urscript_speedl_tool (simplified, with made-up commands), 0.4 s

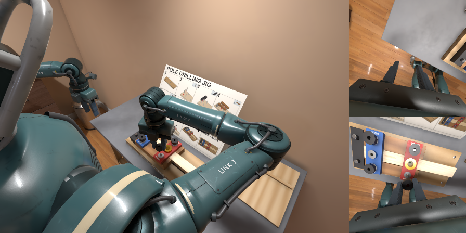R -69 489 393, 0 100 0, 96 0 -29, 27. L -390 475 587, -1 100 0, 88 0 -47, 47. Base. Camera 618, -2 66 75, 100 2 0

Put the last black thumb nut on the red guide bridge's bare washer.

right: speedl(in_tool([-0.001, 0.000, 0.032, 0.00, 0.00, -1.31]), a=5)
right: rq_move(254)
left: speedl(in_tool([0.000, 0.000, 0.000, 0.00, 0.00, 0.00]), a=5)
left: rq_move(147)
set_base([0.000, 0.000, 0.000])
